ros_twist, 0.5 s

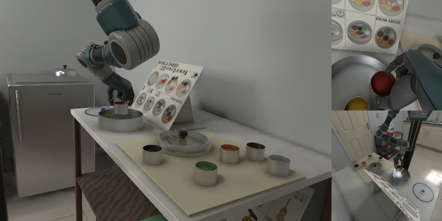R 379 -17 113, 23 28 -93, 76 -65 -1, 36, tips 15 11 124, 15 78 125, 6 45 62, -10 42 56, -22 41 51. Base. Camera -232 -837 340, 70 67 -24, 70 -71 6

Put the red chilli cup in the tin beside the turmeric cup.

twist: {linear: {x: -0.005, y: 0.010, z: -0.004}, angular: {x: 0.00, y: 0.00, z: -0.01}}
gripper: {position: 0.020}
thumb: {thumb_x: 0.000, thumb_y: 0.000, thumb_z: 0.000}
index: {index_x: 0.000, index_y: 0.000, index_z: 0.000}
middle: {middle_x: 0.000, middle_y: 0.000, middle_z: 0.000}
ring: {ring_x: 0.000, ring_y: 0.000, ring_z: 0.000}
little: {little_x: 0.000, little_y: 0.000, little_z: 0.000}
cmd_vel: {linear: {x: 0.000, y: 0.000}, angular: {z: 0.000}}
